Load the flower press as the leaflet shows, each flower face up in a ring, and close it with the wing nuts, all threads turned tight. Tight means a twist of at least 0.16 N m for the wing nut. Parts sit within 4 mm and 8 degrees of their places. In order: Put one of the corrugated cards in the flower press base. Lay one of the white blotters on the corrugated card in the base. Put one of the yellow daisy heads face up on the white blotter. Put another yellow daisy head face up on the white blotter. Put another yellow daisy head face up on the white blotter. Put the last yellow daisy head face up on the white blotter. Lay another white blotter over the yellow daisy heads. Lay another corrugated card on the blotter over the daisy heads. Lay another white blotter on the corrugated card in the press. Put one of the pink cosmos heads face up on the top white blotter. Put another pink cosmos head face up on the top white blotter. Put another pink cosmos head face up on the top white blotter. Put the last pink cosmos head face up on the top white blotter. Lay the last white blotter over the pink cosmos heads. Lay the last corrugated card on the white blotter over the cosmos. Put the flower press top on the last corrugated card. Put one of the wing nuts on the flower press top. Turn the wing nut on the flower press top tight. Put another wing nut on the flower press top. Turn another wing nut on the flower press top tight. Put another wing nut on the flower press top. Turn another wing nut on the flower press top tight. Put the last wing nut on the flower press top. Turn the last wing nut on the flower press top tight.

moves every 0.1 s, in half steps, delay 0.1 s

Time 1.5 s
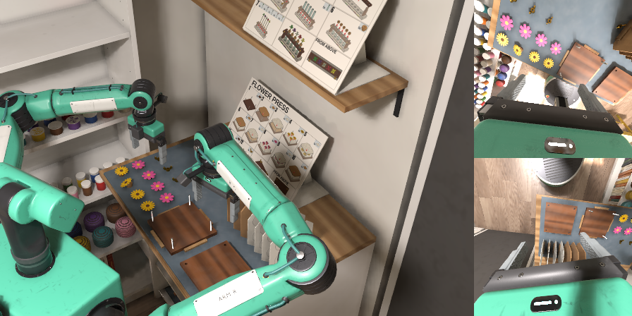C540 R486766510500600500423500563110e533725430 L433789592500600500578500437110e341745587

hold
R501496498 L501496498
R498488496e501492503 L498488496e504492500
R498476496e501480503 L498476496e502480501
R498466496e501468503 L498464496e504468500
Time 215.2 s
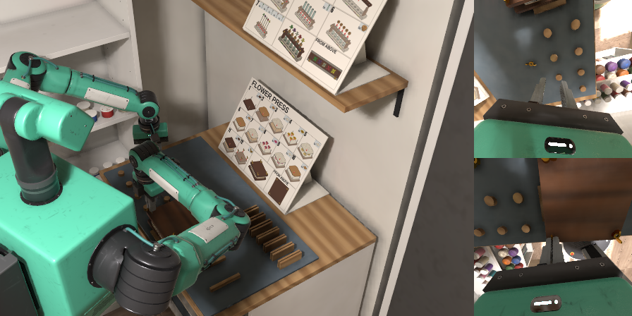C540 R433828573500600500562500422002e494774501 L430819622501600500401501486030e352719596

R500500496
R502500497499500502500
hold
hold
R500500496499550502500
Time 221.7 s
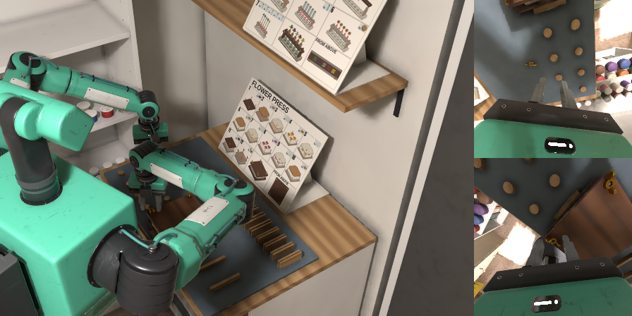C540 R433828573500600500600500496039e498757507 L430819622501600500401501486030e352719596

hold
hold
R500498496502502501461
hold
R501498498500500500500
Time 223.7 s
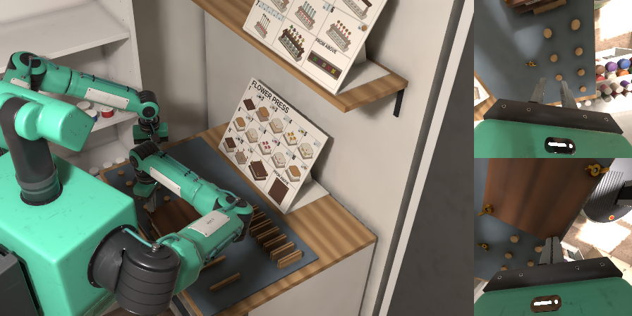C540 R433828572501600500457500409002e496769503 L430818622501600500401501486030e352719596

R498500499502618501500
R498500499500618500500
R498502499500618500500
R499502497502618501500
R499502497502618501500e478532485
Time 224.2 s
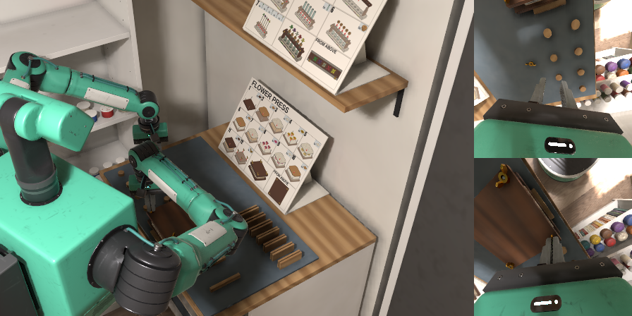C540 R433828572501600500400501497002e491778500 L430818622501600500401501486030e352719596

R499502497499618502500
R501502498499618502500
R501502498500618500500
R502502497500618500500e467530486
R502502497500618500500e474522490
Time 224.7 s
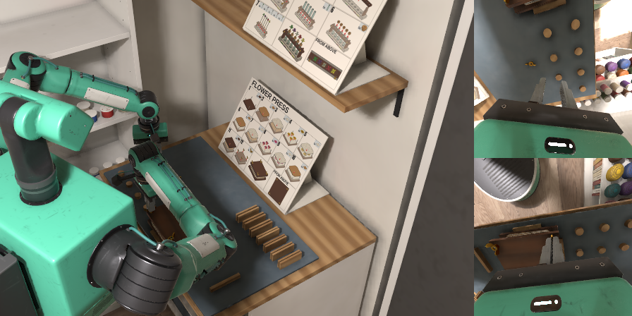C540 R432828573500600500453500588002e484787496 L430819622501600500401501486030e352719596

R502502497500618500500e482514495
R503502495499618502500
R503504495499590502500
R503502495498544499500
hold
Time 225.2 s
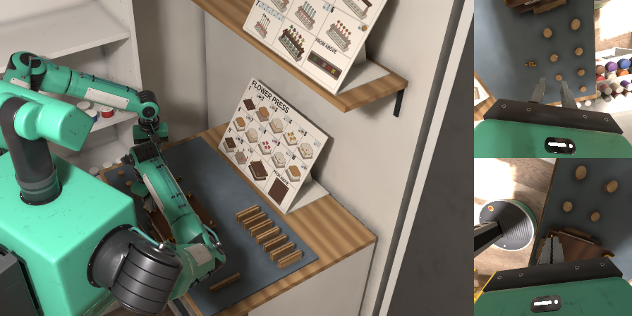C540 R432828573500600501552500586002e477793492 L430819622501600500401501486030e352719596

hold
R502498497500500500500
hold
hold
hold
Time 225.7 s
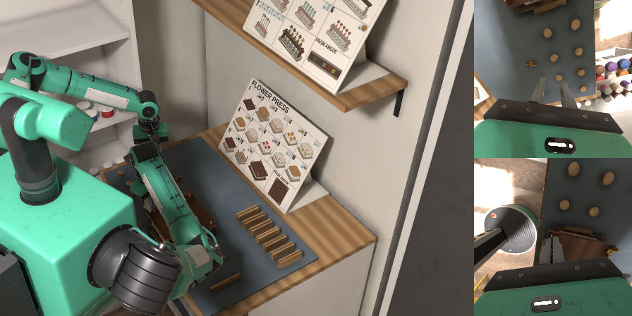C540 R432828573500600500557500582002e476793492 L430819622501600500401501486030e352719596

R502498497500500500500
hold
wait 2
R500498496500498500537
hold
hold
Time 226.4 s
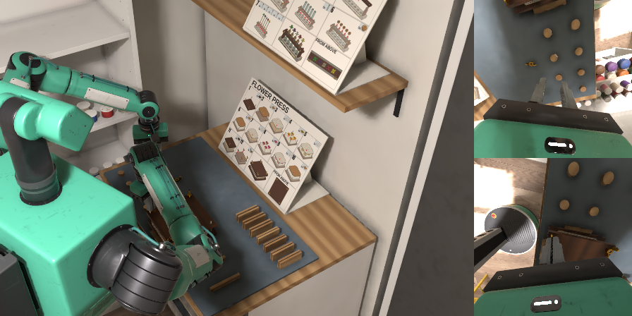C540 R432828573500600500557500582002e476793492 L430819622501600500401501486030e352719596

R501498498
hold
R499498497500468500500
R499500493500420500500
R501502494500390500500e541468516
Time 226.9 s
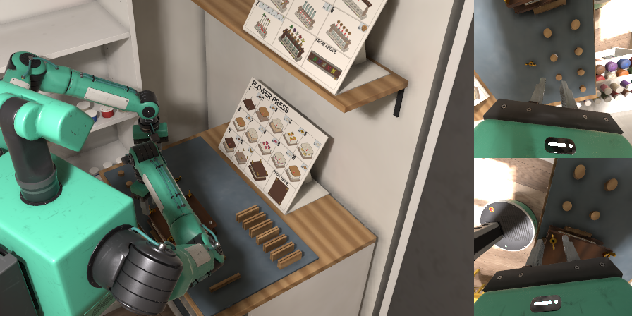C540 R432828573500600500541500591039e477793493 L430819622501600500401501486030e352719596

R503500495500382500500
R502498497502380501500
R499496497502380501500
R502496497500382500500e530460519
R502496497500382500500
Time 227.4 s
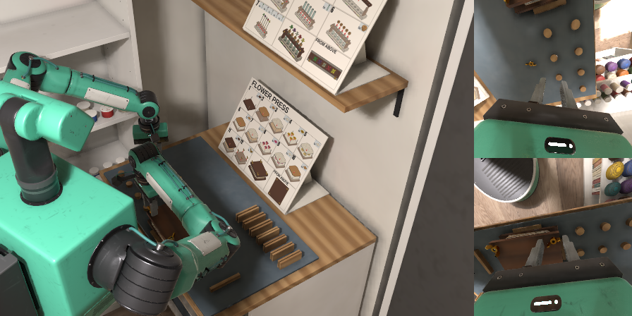C540 R432828572500600500436500577039e487785497 L430819622501600500401501486030e352719596

R501498498500380500500
R501498498500380500500
R502496497500382500500e519462515
R502496497502382501500
R501498498500382500500
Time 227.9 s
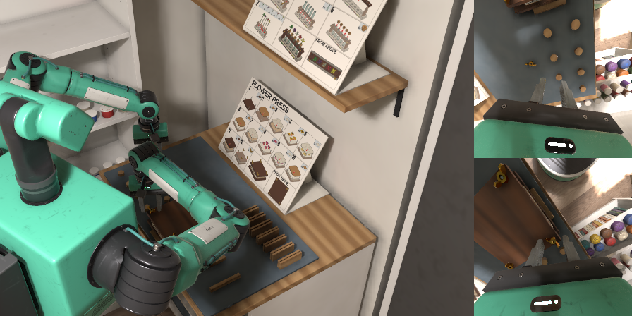C540 R432828572500600500401500487039e493775501 L430819622501600500401501486030e352719596

R501498498500380500500
R501496498500380500500e510464515
R501496498502380501500
R501496498502380501500
R499498497500382500500
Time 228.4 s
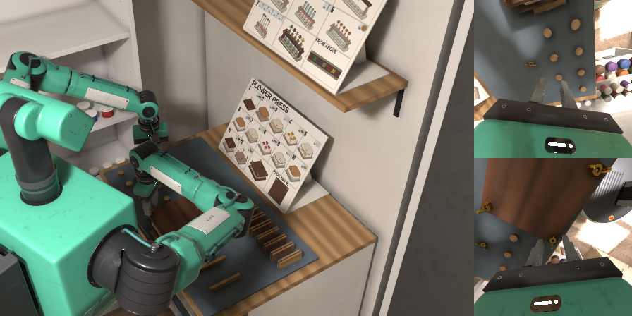C540 R433828573500600500469500405039e497766504 L430819622501600500401501486030e352719596

R499498497501382498500
R499498497502380501500e503472511
R501496498502380501500
R501496498502382501500
R499498497501382498500
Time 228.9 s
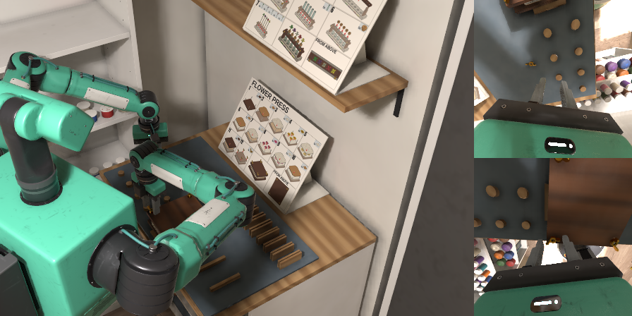C540 R433828573500600500580500439039e498759507 L430819622501600500401501486030e352719596

R499498497501380498500
R498496499502412501500
R499498497502460501500
Re498494503
R502498497500500500500
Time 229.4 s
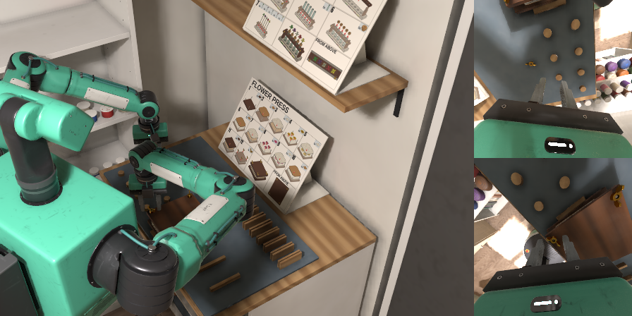C540 R432828573500600500600500509039e498756508 L430819622501600500401501486030e352719596

hold
R501498498500502500461
hold
R499498497500500500500
R500498496
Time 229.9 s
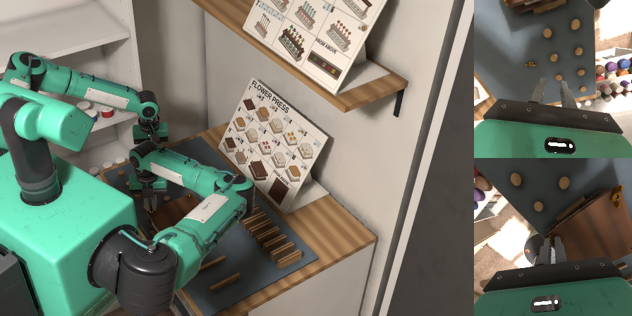C540 R433828573500600500600500508003e498755508 L430819622501600500401501486030e352719596

hold
R500498496500530500500
R500498496500578500500
R500498496499608502500
R500498496499618502500e494522494
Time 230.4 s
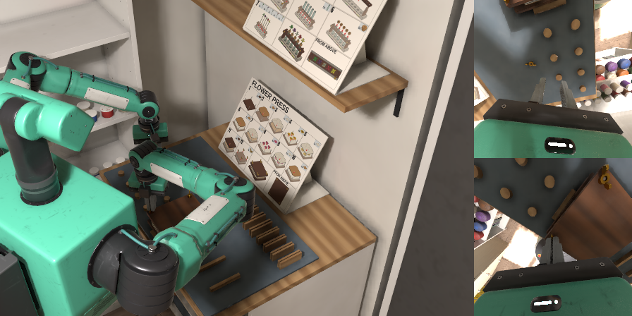C540 R433828573500600500596500471002e498756508 L430819623501600500401501486030e352719596

R500498496499618502500
R498498495499618502500
R498498495499618502500e492524493 L499498497
R498498495499618502500
R498498495499618502500
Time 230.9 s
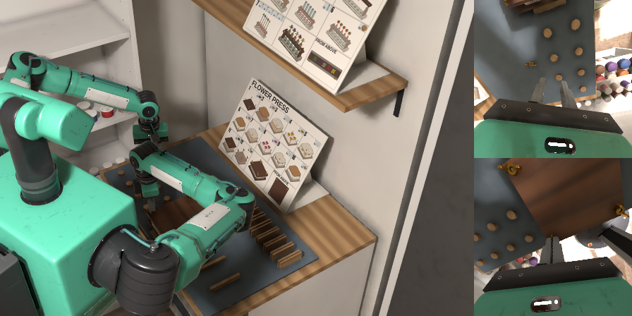C540 R433828573501600501528501404002e498762505 L430819622501600500401501486030e352719596

R498500495499618502500
R498500496499618502500e489526491
R498500496499618502500
R498500496499618502500
R498500496501618503500
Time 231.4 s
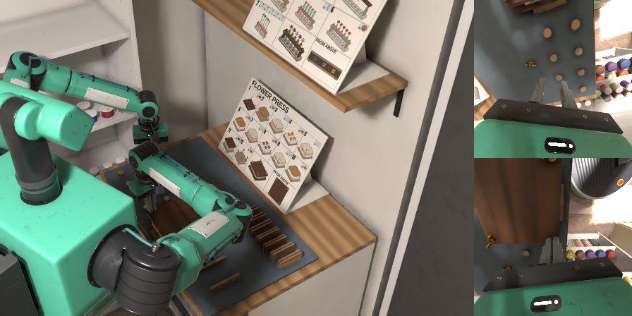C540 R433828572501600500419501441002e495769503 L430819622501600500401501486030e352719596

R499500497501618503500e485532489
R499500497499618502500
R499500497500618500500
R499500497500618500500
R499500497500618500500e476532486
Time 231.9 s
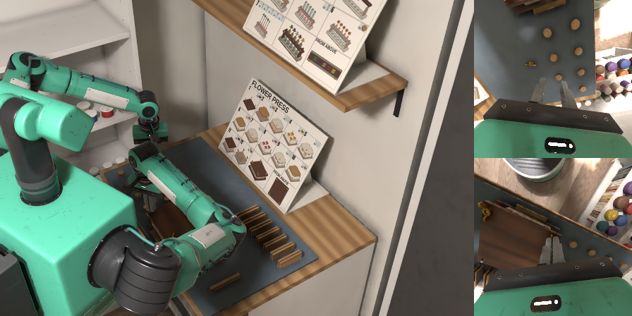C540 R432828572501600500411501546002e491779499 L430819622501600500401501486030e352719596

R499502497500618500500
R501502498500618500500
R501502498500618500500e468532484
R502502497500618500500
R502502497500618500500
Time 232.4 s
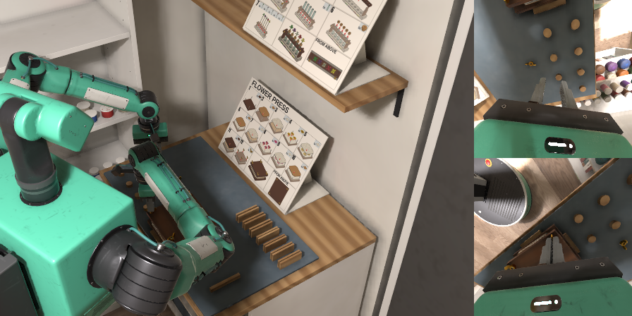C540 R432828573500600500502500600002e483788495 L430818622501600500401501486030e352719596

R502502497500588500500
R501502494500540500500
hold
hold
R502498497500500500500
hold
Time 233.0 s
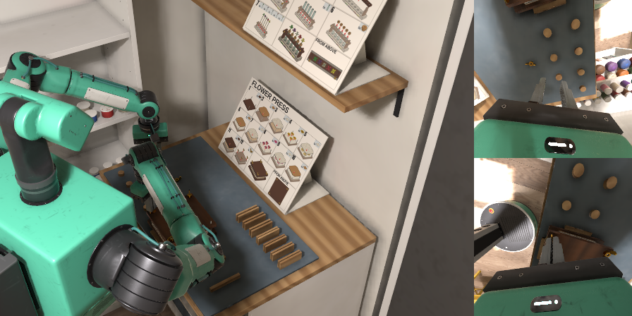C540 R432828573500600500551499586002e477793493 L430819623501600500401501486030e352719596

hold
hold
R502498497500500500500
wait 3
R502498497500498500537
hold
hold
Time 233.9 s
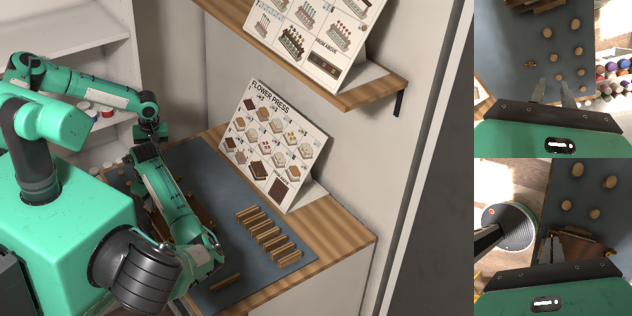C540 R432828573500600500551500586012e477793492 L430819623501600500401501486030e352719596

hold
hold
R499498497500462500500
R498500495500414500500
R500500496500388500500e539466517
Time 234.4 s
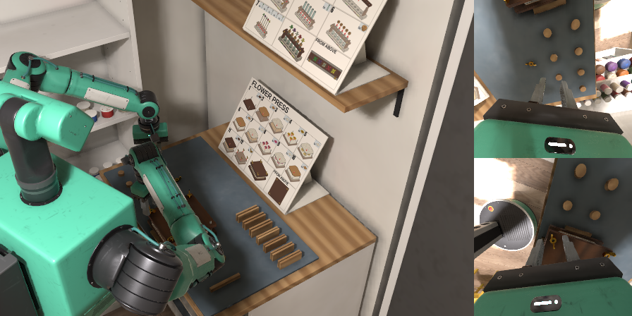C540 R432828573500600500548500588039e478792493 L430819622501600500401501486030e352719596

R502500497500382500500
R502498497500380500500
R500498496499380502500
R501496498499382502500e530462517
R501496498502382501500
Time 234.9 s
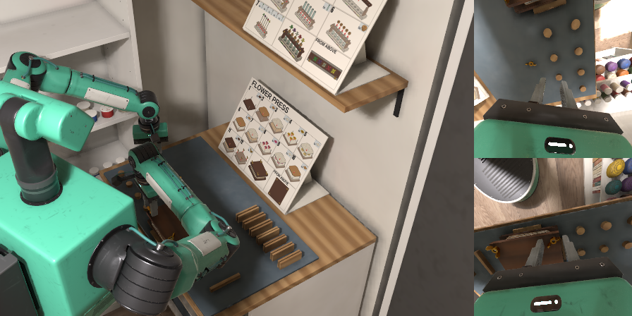C540 R432829572501600500438500578039e487784497 L430819623501600500401501486030e352719596

R502496497502382501500
R502496497500382500500e520462518
R501496498500380500500
R501498498500380500500
R499498497500382500500
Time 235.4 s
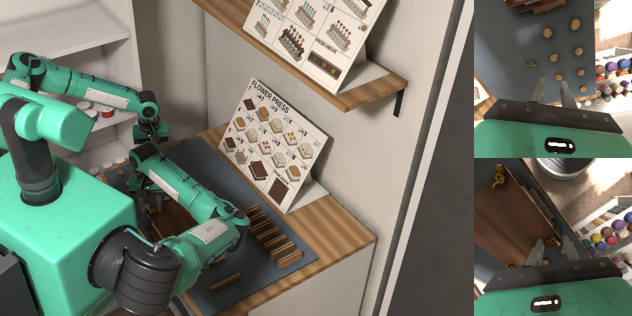C540 R433828572500600500402500478039e494774501 L430819622501600500401501486030e352719596

R501496498500382500500e508466514
R502496497500380500500
R501498498502380501500
R501498498502380501500
R501496498502380501500e505470512
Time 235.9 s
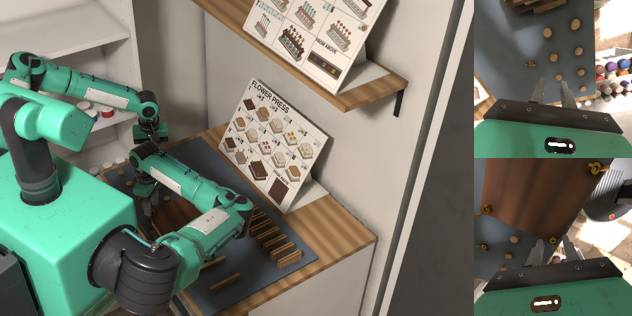C540 R433828573500600500478500402039e497766504 L430819623501600500401501486030e352719596

R499496497500382500500
R499498497501382498500
R499498497503380499500
R499498497502380501500
R501496498500382500500e499476511
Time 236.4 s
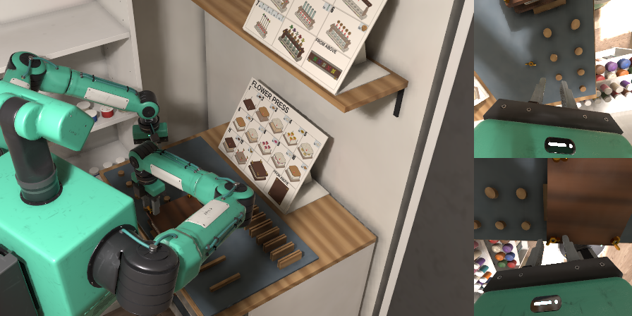C540 R433829573500600500571500429039e498759507 L430819623501600500401501486030e352719596

R498498499500382500500
R498496499502416501500
R499498497502464501500
hold
R502498497
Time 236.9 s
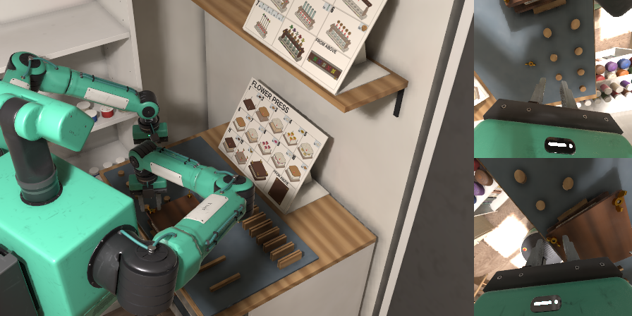C540 R432828573500600500599500515039e498755508 L430819623501600500401501486030e352719596

R502498497500502500461
hold
hold
hold
R499498497
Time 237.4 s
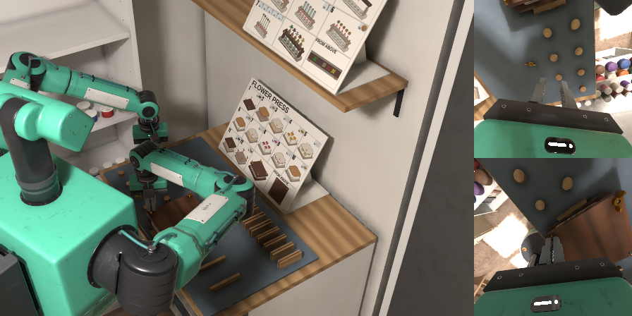C540 R433828573500600500599500515003e498755508 L430819623501600500401501486030e352719596

R499498497500536500500
R499498497500584500500e498510496
R500498496500610500500
R500498496499618502500
R500498496499620502500
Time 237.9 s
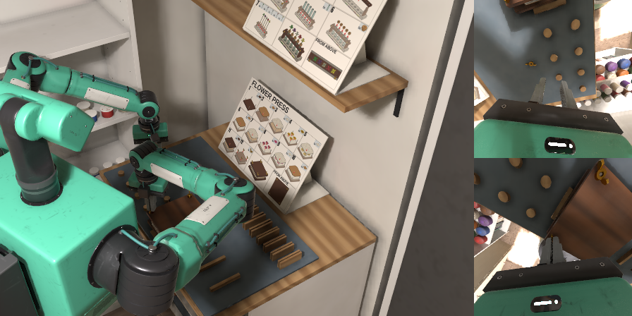C540 R433828573500600500593500465002e498757507 L430819623501600500401501486030e352719596

R500498496499620502500e494522494
R498498495499618502500
R498498495499620502500
R498498495499620502500
R498500496499620502500e488526493
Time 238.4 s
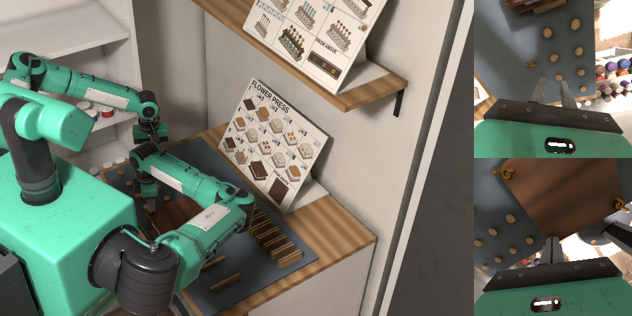C540 R433828573501600501508501400002e497764505 L430819623501600500401501486030e352719596

R498500496499620502500
R498500496499618502500
R498500496499618502500
R498500496501620503500e488530489
R499500497501620503500
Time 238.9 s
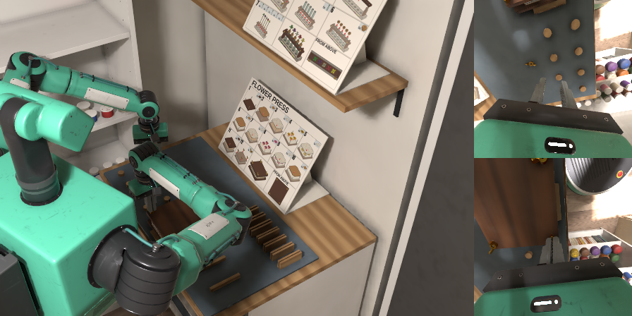C540 R433828572501600500414501450002e494772502 L430819623501600500401501486030e352719596

R499500497499618502500
R499500497500618500500
R499500497500620500500
R499500497500620500500e475532488
R499502497500620500500
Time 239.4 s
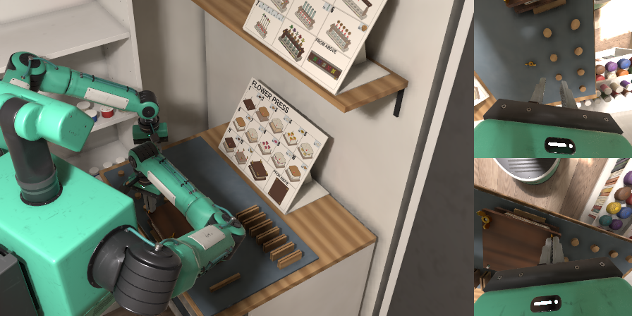C540 R432828572500600500417500556002e489781498 L430819622501600500401501486030e352719596

R501502498500620500500
R501502498500620500500e468532484
R502502497500618500500
R502502497500618500500
R502502497500584500500
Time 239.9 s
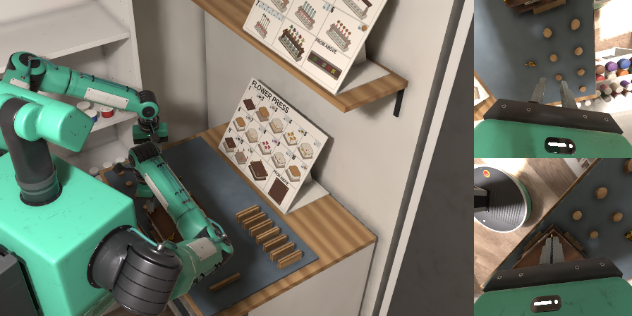C540 R432828573500600500514500599002e481790494 L430819622501600500401501486030e352719596

R500502496500536500500
hold
hold
R501498498500500500500
hold
hold
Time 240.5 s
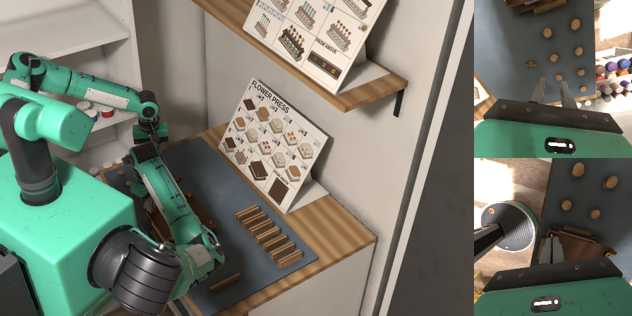C540 R432828573500600500551500586002e477793493 L430819622501600500401501486030e352719596

hold
R502498497500500500537
hold
R499498497
hold
R499498497500492500500
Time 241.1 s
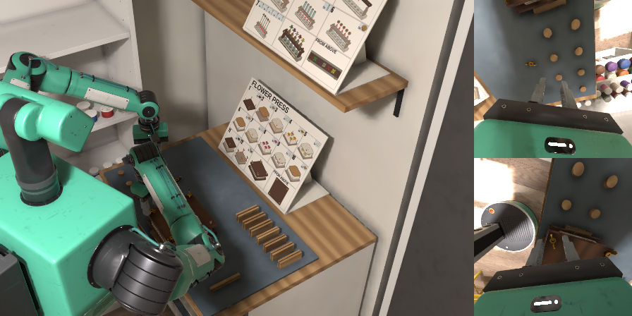C540 R432828573500600500551500586039e477793493 L430819623501600500401501486030e352719596

R500500496500456500500
R500500496502420501500
R502500497502404501500e535472515
R502500497500400500500
R502496497500400500500
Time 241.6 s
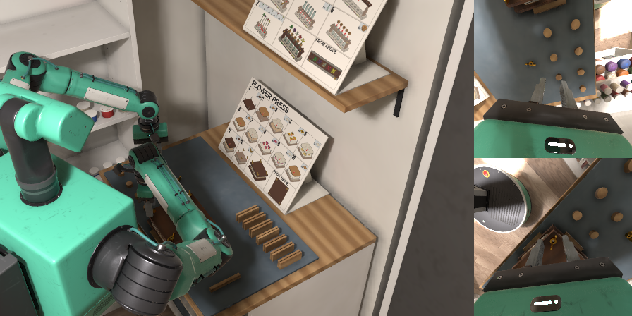C540 R432829573500600500503500600039e482790494 L430819623501600500401501486030e352719596

R500496496500402500500
R500498496500402500500e525466516
R499498497500400500500
R501496498500400500500
R502498497499402502500
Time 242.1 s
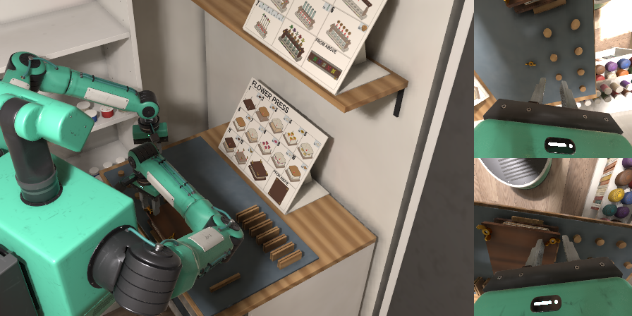C540 R432829573501600500421500562039e489781498 L430818622501600500401501486030e352719596

R502498497499402502500
R502498497502408501500e515470513
R501496498502442501500
R502496497500480500500
hold
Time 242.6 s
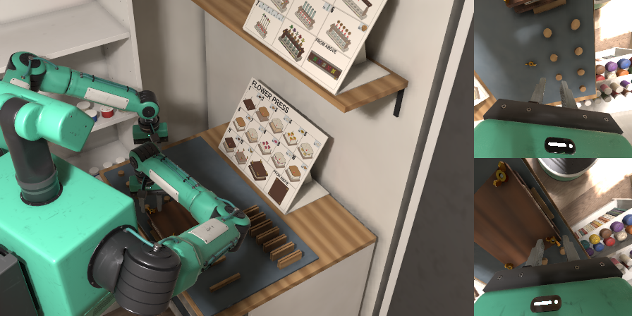C540 R433829572500600500401500486039e494775501 L430819623501600500401501486030e352719596

R499498497500500500500
hold
R499498497500500500461
hold
hold
hold
